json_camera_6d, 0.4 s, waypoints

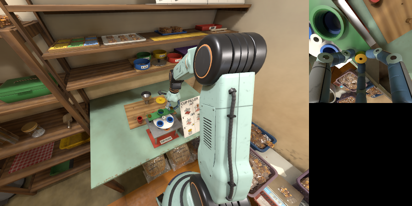R 120 32 744, -1 72 70, 70 -49 52, 27, tips 0 -21 146, 17 11 145, -18 13 147. Base. Head -24 44. Camera 1576, 0 -72 -70
{"arm": {"position": [0.120, 0.032, 0.744], "rotation": [-0.712, -0.493, 0.500, 0.702, -0.490, 0.517], "gripper": 0.027, "thumb": [0.000, -0.021, 0.146], "index": [0.017, 0.011, 0.145], "middle": [-0.018, 0.013, 0.147]}, "base": [0.000, 0.000, 0.000], "head": [-0.425, 0.769]}

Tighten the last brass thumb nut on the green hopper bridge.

{"arm": {"position": [0.120, 0.033, 0.744], "rotation": [-0.994, 0.074, -0.083, -0.111, -0.686, 0.719], "gripper": 0.028, "thumb": [0.000, -0.021, 0.146], "index": [0.018, 0.012, 0.146], "middle": [-0.020, 0.013, 0.147]}, "base": [0.000, 0.000, 0.000], "head": [-0.423, 0.769]}
